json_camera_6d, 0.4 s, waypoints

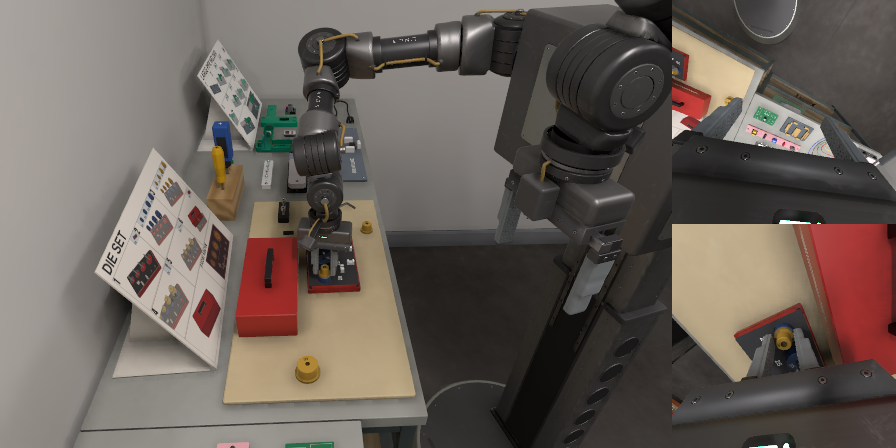R -25 99 1038, -2 81 58, -99 -9 9, 28. L 223 44 513, -2 81 59, 32 56 -76, 110. Base. Camera 755, 2 -81 -59
{"right": {"position": [-0.025, 0.099, 1.038], "rotation": [-0.131, 0.578, -0.806, -0.991, -0.092, 0.095], "gripper": 0.028}, "left": {"position": [0.223, 0.044, 0.513], "rotation": [0.947, -0.176, 0.270, 0.322, 0.563, -0.761], "gripper": 0.110}, "base": [0.000, 0.000, 0.000]}

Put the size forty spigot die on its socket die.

{"right": {"position": [-0.028, 0.089, 0.996], "rotation": [-0.130, 0.578, -0.806, -0.991, -0.092, 0.095], "gripper": 0.029}, "left": {"position": [0.223, 0.045, 0.513], "rotation": [0.947, -0.176, 0.271, 0.322, 0.564, -0.761], "gripper": 0.110}, "base": [0.000, 0.000, -0.001]}
